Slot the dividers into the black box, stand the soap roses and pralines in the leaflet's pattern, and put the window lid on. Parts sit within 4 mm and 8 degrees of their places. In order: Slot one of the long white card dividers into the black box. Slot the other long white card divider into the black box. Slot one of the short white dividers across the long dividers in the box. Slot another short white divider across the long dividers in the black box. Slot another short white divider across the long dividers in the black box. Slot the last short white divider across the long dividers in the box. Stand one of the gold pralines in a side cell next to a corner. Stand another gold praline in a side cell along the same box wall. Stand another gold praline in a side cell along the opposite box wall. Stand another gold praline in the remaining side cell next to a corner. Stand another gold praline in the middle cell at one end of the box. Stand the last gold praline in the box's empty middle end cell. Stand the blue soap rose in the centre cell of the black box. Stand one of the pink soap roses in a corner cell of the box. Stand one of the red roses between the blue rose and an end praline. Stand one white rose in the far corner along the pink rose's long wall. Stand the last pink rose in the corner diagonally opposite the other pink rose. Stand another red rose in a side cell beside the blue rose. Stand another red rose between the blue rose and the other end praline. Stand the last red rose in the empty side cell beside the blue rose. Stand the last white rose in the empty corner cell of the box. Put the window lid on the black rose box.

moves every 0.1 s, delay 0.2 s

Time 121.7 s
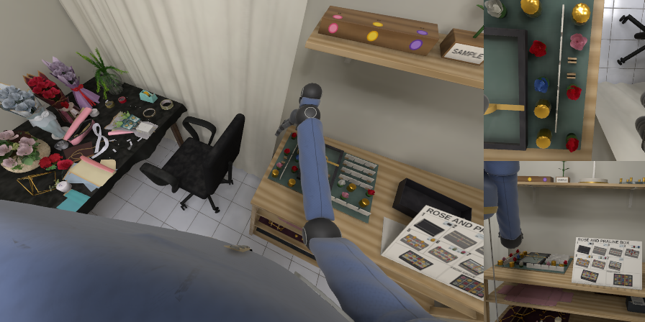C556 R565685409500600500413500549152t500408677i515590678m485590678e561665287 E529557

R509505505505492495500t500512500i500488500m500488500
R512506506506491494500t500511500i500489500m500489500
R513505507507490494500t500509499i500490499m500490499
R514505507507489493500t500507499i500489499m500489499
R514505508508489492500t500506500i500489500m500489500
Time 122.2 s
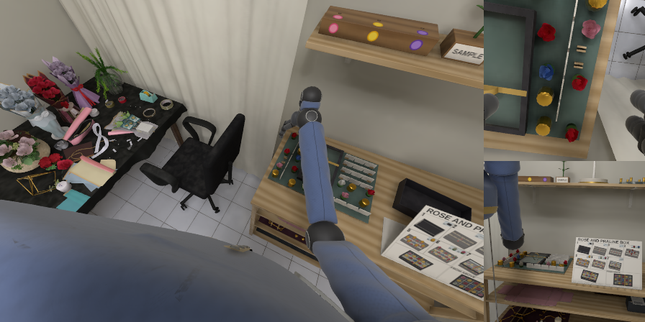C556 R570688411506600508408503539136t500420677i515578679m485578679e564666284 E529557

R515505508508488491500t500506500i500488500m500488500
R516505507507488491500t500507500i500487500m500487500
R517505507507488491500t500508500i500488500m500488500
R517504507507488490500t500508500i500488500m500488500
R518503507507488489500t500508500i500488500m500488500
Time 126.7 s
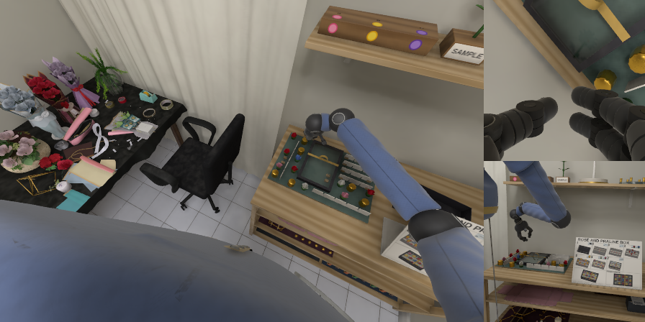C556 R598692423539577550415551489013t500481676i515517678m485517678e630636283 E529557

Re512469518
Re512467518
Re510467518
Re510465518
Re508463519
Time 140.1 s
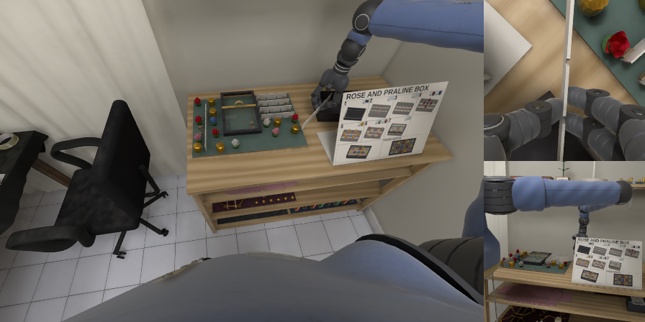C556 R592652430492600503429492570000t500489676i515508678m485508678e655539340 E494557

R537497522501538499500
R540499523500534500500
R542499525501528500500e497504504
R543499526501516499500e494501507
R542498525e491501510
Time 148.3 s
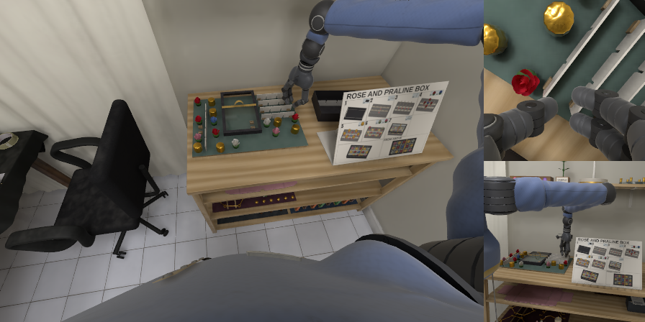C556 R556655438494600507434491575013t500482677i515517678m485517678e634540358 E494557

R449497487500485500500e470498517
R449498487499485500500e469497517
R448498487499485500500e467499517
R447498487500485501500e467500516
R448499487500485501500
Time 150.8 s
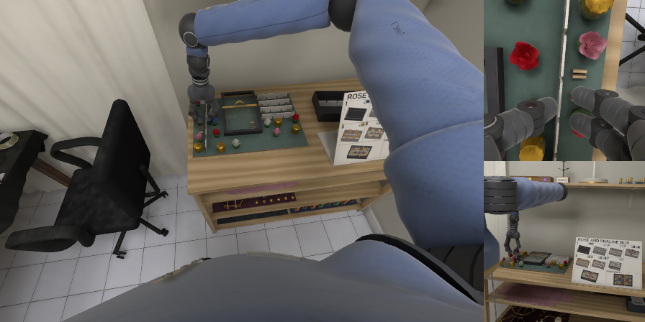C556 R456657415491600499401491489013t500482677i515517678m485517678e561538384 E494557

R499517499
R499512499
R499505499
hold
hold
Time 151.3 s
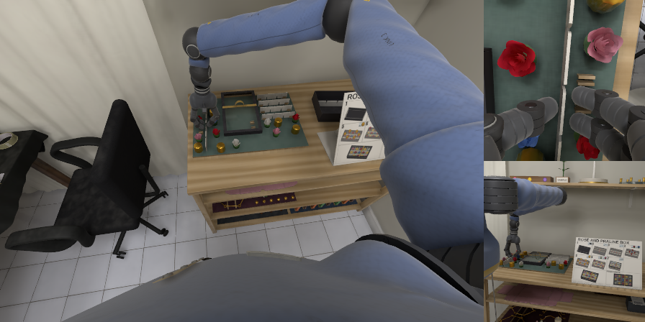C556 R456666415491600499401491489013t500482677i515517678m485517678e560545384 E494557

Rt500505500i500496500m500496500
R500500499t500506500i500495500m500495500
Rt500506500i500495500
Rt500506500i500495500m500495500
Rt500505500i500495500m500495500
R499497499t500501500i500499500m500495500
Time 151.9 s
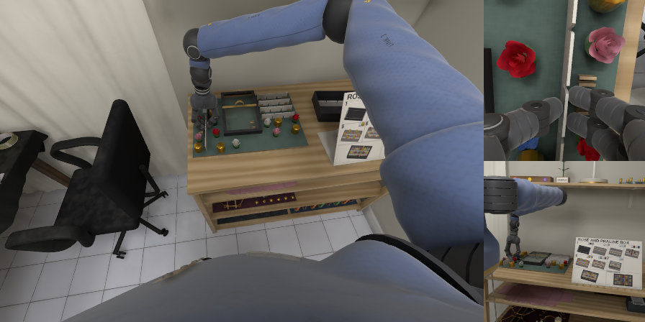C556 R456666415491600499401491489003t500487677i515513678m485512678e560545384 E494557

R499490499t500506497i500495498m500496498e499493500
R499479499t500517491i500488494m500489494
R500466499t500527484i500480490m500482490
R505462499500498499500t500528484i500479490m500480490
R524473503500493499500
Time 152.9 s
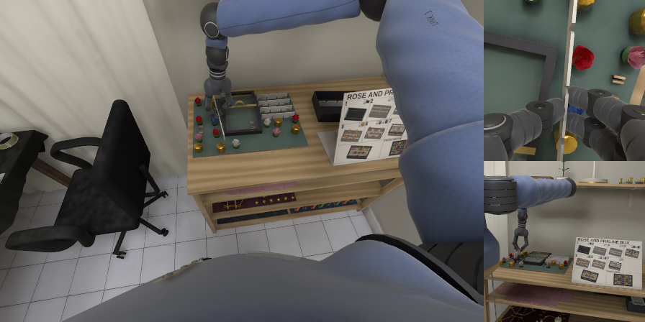C556 R475650418491600498404491472000t500491676i515510678m485510677e575532382 E494557

R552498508500483499500e535491490
R554499508500483499500e534490489
R553498508499483499500e531491489
R552498508499482499500e528492489
R551499507499482499500e526493489
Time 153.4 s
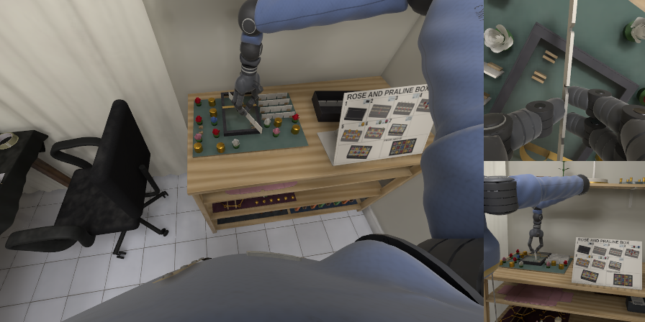C556 R505651423493600495418491444000t500491676i515510678m485510677e597528376 E494557

R551499508500482499500e525494489
R551498508500482499500e523494489
R552498507500483499500e521494489
R552498508500483499500e520494489
R553499508500482499500e518496490
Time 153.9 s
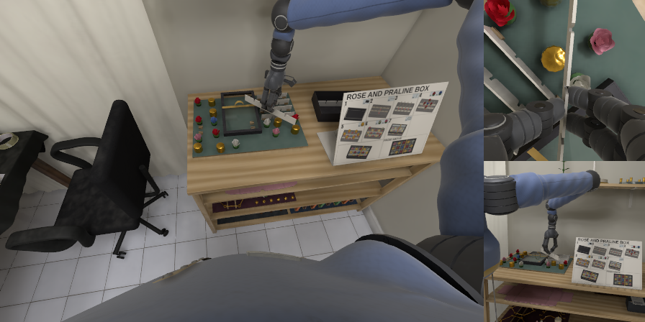C556 R534651427496600492442491419000t500491676i515510678m485510677e612523369 E494557

R553498508500482499500e517496490
R552498507500483499500e516495490
R552498508500484499500e515496490
R553498508500484499500e516500490
R552499507500485499500e519509490
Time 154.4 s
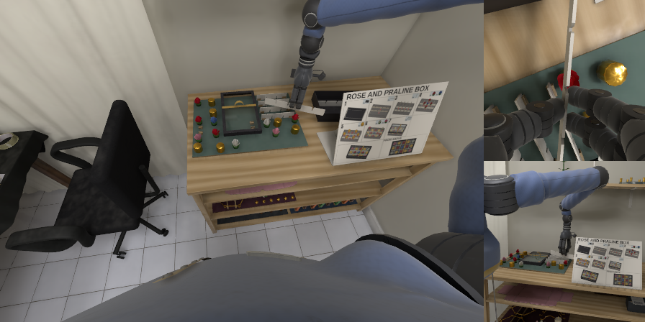C556 R564651432499600491472491404000t500491676i515510678m485510677e624519362 E494557

R553498508500486498500e519510490
R553499508501488499500e515505491
R553498507500491499500
R553497507500495499500
R553497508
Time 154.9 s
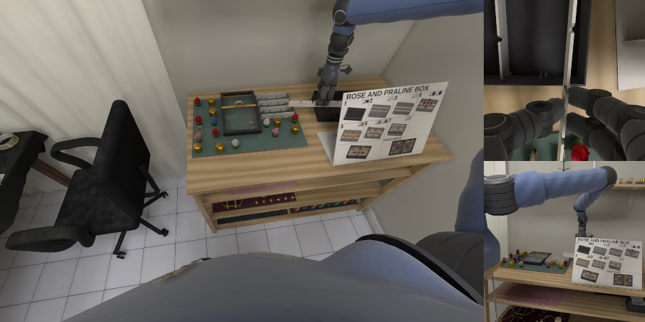C556 R594651436502600491498491400000t500491676i515510678m485510677e635520355 E494557

R552498508e511511494
R550499507e511516495
R542499506e507513497
R533500504
R521501503
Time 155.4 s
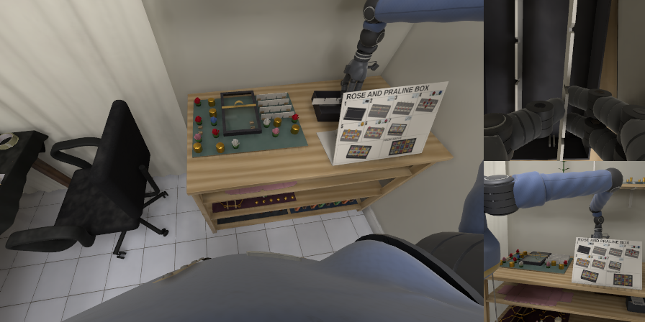C556 R623651441502600491500491400000t500491676i515510678m485510677e642523350 E494557

R512502501
R505500500
hold
hold
hold
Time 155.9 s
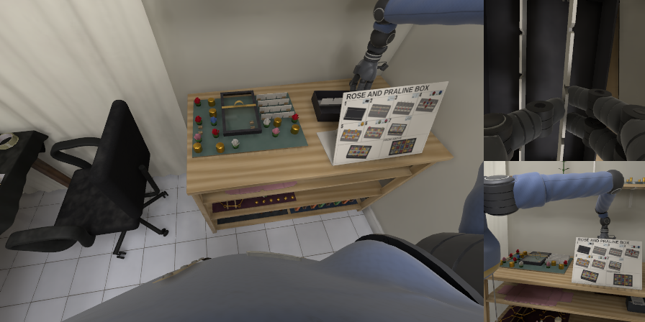C556 R632652442503600491500491400000t500491676i515510678m485510677e644525349 E494557

R499500499501499499500
R500502499
R500503499500499499500
R499503499
R497503499
R496502498
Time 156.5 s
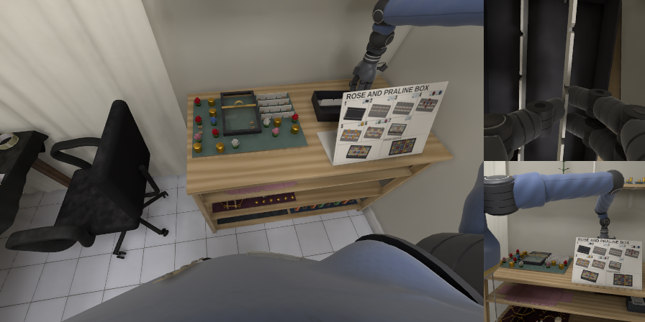C556 R632653443504600492502492400000t500491676i515510678m485510677e643526349 E494557

R496503498
R498504499
R500505499500500501500
R500506499
R500506498
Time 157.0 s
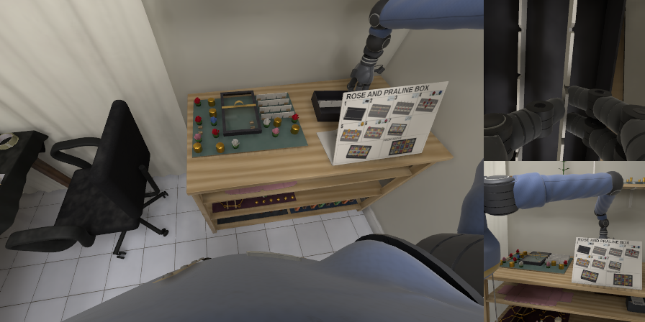C556 R631656443505600491502491400000t500491676i515510678m485510677e643527350 E494557

R499504498501501500500
R499502498
R499502499500501499500
R499502499
R498503499500500499500
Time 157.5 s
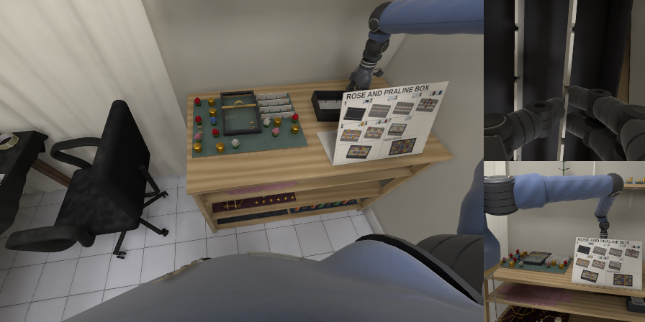C556 R631660442504600492501492400000t500491676i515510678m485510677e644529350 E494557

hold
R499498499500500499500
hold
R499498498
Rt500526486i500479489m500480490
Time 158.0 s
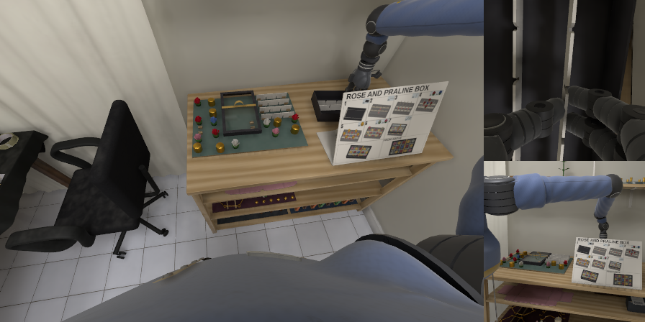C556 R631662442505599491500491400000t500491676i515510678m485510677e642530351 E494557

R500499498
R499500498500500501500e500509501
R499501498e502513500
R500501499500500501500e501513501
R500502499500500502500e499510502
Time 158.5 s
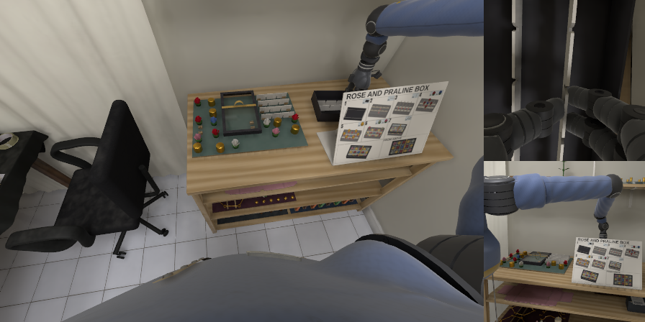C556 R631662442505600491500491400000t500491676i515510677m485509677e643531350 E494557

R500502499e498510503
Re498508503
R499498499
hold
hold
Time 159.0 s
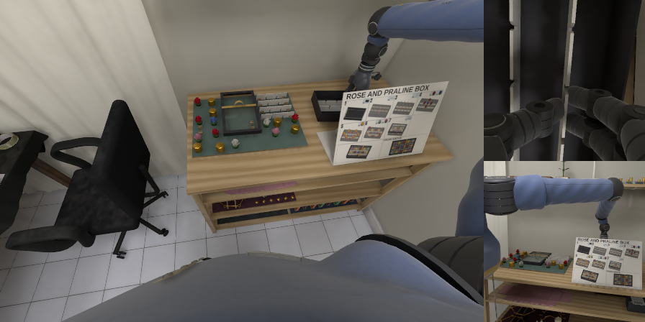C556 R631664442503600491500491400000t500491676i515510677m485509677e644535349 E494557

R500502499500500501500
R500505499
R499507499500500501500
R499506499
R499504499
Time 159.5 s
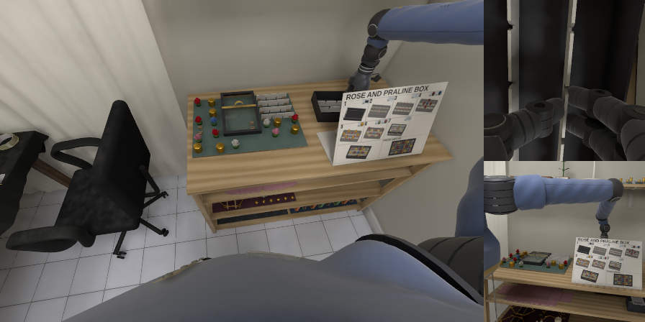C556 R632666442502600491500491400000t500491676i515510677m485509677e644536350 E494557

R499503499
hold
hold
Rt500513494i500489496m500489496
R500499498t500501500i500499500m500499500
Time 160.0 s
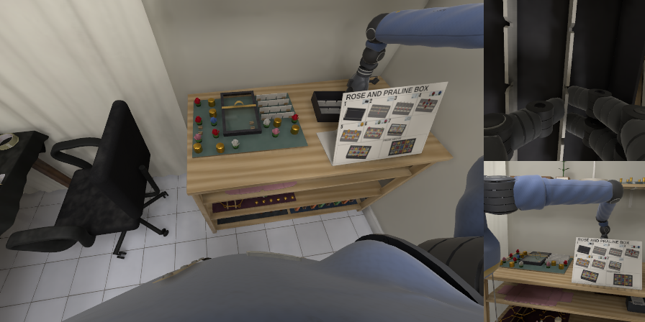C556 R631668443501600491501491400000t500491676i515510677m485509677e644538350 E494557

Rt500499500i500501500m500501500
Rt500498500i500503500m500503500
R499499499t500497499i500503499m500504499
R499497499t500494500i500505500m500505500
R499489498t500493500i500505500m500505500
R499479498i500503501m500503501
R495470499t500498500e498488500
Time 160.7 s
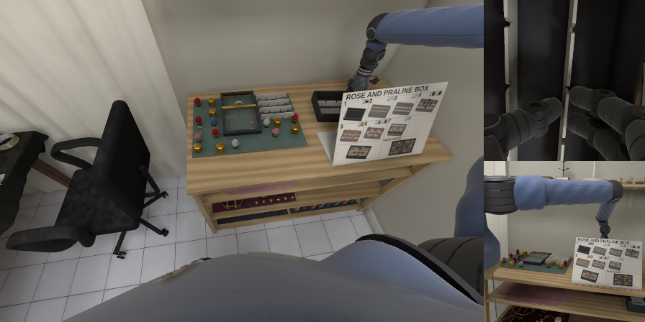C556 R631668442501600491501491400007t500485676i515515678m485515677e644538350 E494557

R488466499e496485501
R471476500500499500500e490490507
R454490501500498501500e484497513
R445497502499498500500
R445499501499498500500
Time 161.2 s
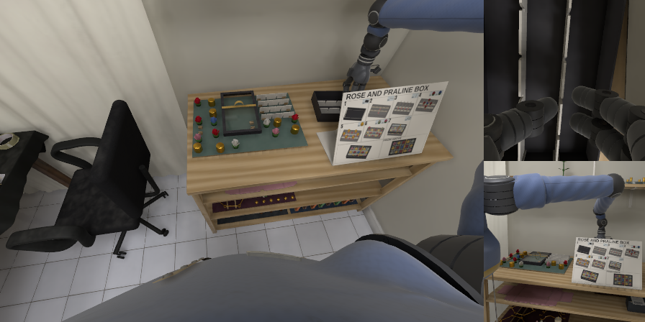C556 R622655443501600492502492400013t500481676i515517678m485517678e644530349 E494557

R445498500500497500500
R446498500500497501500
R445498500500498501500
R445498501500498500500e473501518
R445498501500497500500e470500519
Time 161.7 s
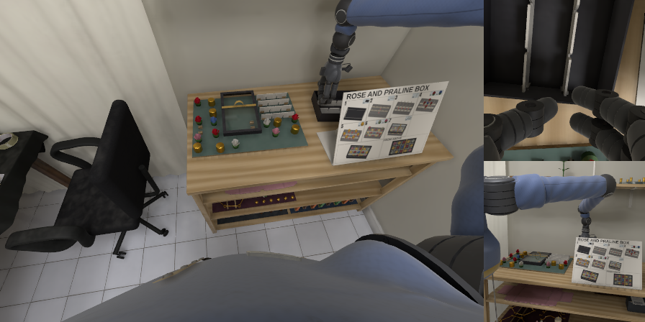C556 R593654444501600492506491401013t500481676i515517678m485517678e634529357 E494557

R446498501500497501500e469503519
R447499501500498501500e469505518
R448498501500498501500e469505517
R454499500e471505515
R462500500500499500500
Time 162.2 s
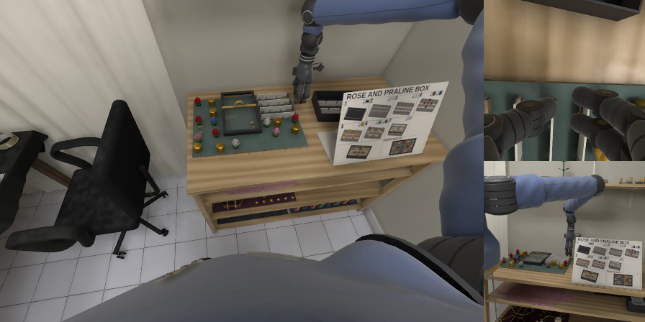C556 R563655445501600491511491401013t500481676i515517678m485517678e619529366 E494557

R474501500
R484502500
R493501499
hold
hold
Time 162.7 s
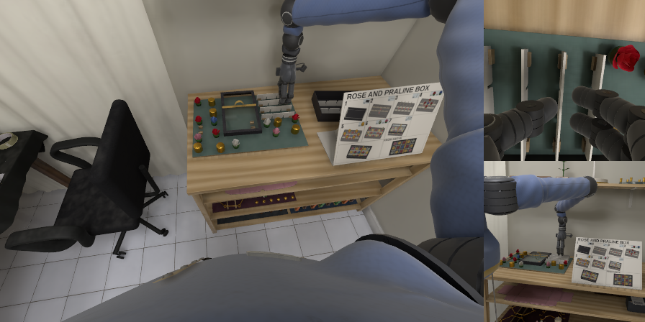C556 R548656446501600491512491401013t500481676i515517678m485517678e608530372 E494557

hold
R491502498
R484507497500499500500
R484514496
R487520497
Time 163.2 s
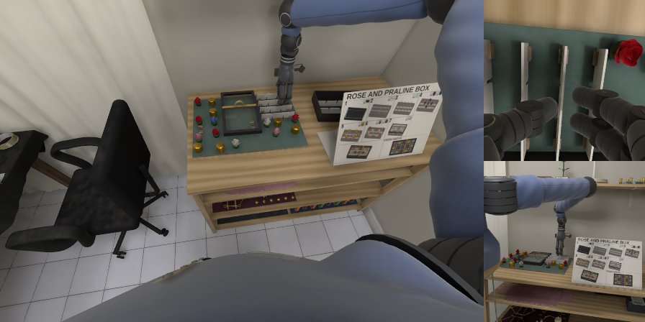C556 R546657446501600491513491401013t500481676i515517678m485517678e607531372 E494557

R493520498
R498514498
R500507498
hold
hold
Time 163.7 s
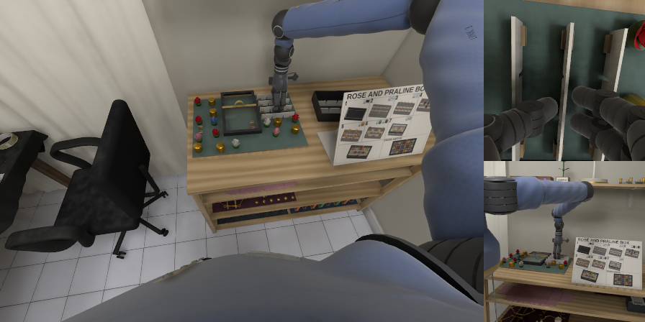C556 R542666445501600491513491401013t500481676i515517678m485517678e603537374 E494557

Rt500504500i500495500m500496500
R499500499i500494500m500495500
Rt500505500m500495500
Rt500505500i500494500m500495500
Rt500504500i500494500m500495500
R499496499t500505500m500495500
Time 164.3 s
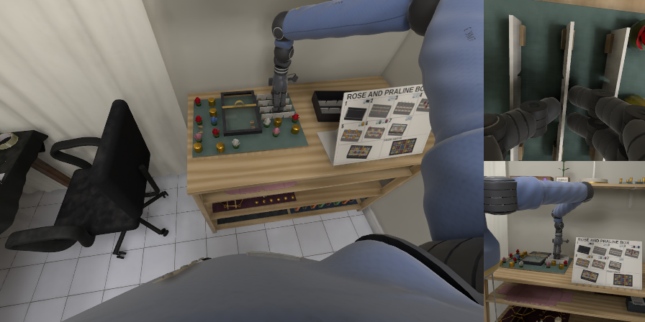C556 R542667445501600491513491401005t500485676i515512678m485513678e603538375 E494557

R499489499t500509496i500492496m500493497
R499481499t500519490i500485492m500486493
R500470499t500527484i500478488m500480489
R503465499500501500500i500479489e503483497
R518471500500508500500t500526485i500478489m500479490e513486493
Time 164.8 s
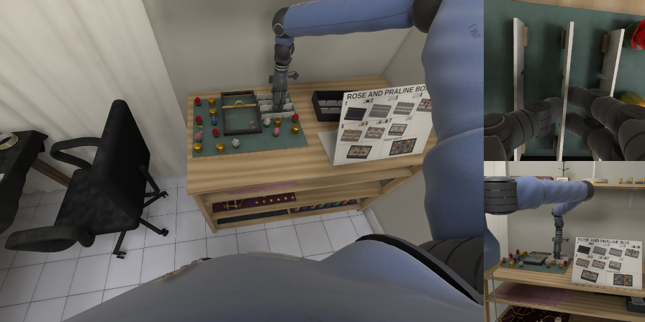C556 R542663445501600491513491401000t500489676i515509678m485509678e604535374 E494557

R537483500500515499500
R549493501500519499500
R551497501500520499500
R550499501499522499500
R550498501499523499500e522501488
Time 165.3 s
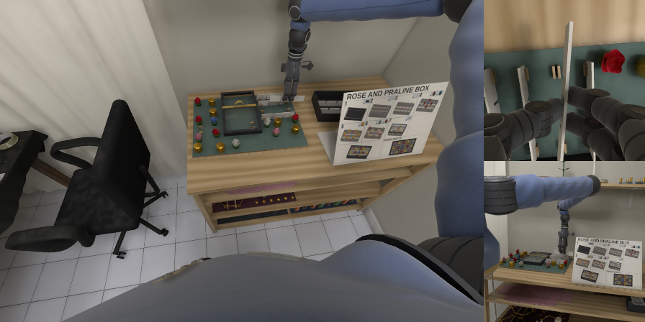C556 R556651446500600492494492401000t500490676i515509678m485509678e615530369 E494557

R550498500500524499500e518494489
R551497500500525498500e521500487
R551498501500525499500e521508488
R551499501500525499500e519510489
R550499501500525499500e517508489
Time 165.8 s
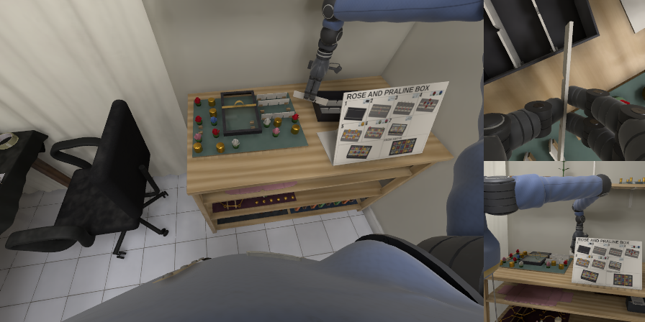C556 R584651446498600491451491413000t500490676i515509678m485509678e630529360 E494557

R550498501500525499500
R551497501499525499500
R551498501499525499500
R551499501499524498500
R551499500500523498500
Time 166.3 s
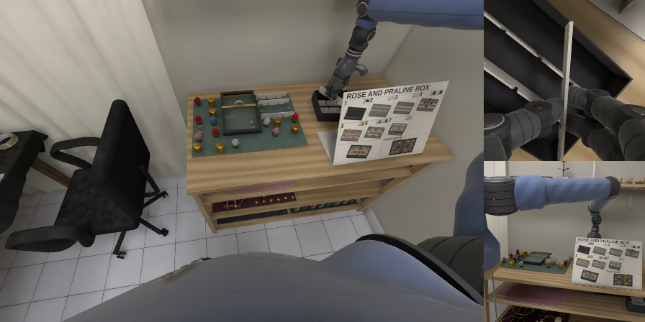C556 R613651448494599492416491446000t500490676i515509678m485509678e641533352 E494557

R548498500500521499500
R547498500500519500500e500508501
R540499501500515499500
R532499500500512499500
R521501499500508499500
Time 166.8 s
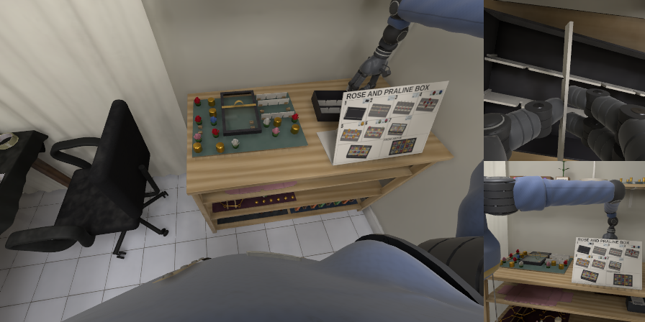C556 R640652448491599493401491486000t500490676i515509678m485509678e646537348 E494557

R512502499500504499500
R505501499
hold
hold
hold
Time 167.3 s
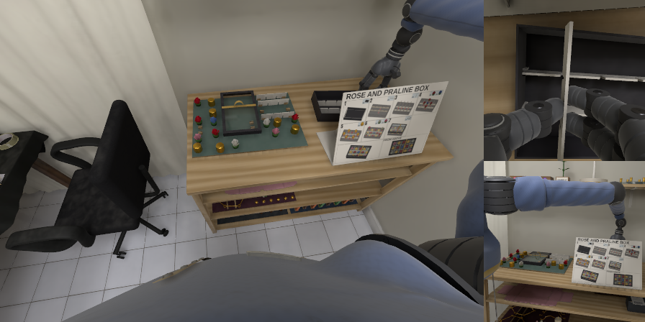C556 R652653449491599494400491500000t500490676i515509678m485509678e647539348 E494557

hold
hold
R499499499500501501500
R498500498500502502500
R498502498500502502500
R499503498
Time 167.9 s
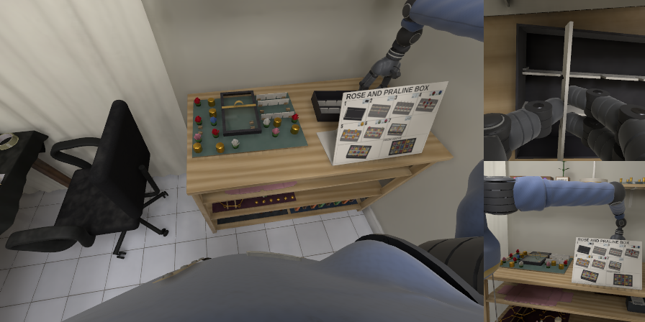C556 R652654449490599494400490501000t500490676i515509678m485509678e647540348 E494557

R499502500
R498502502
R498503501
R499504499501500499500
R500505497503500499500
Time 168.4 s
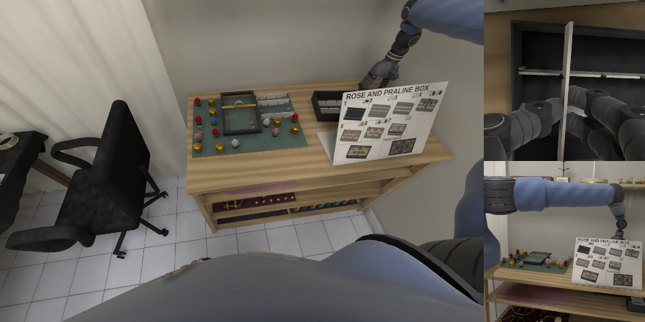C556 R651656450489599494401489502000t500490676i515509678m485509678e646541349 E494557

R499506495505500500500
R499506496505500501500
R499505497
R499507498501500500500
R498509499
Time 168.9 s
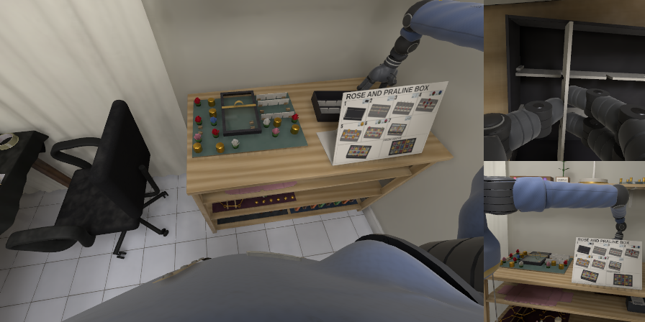C556 R651660449489599500401489501000t500490676i515509678m485509678e651543344 E494557

R499510499
R499509498
R499508498
R499507498
R499505498
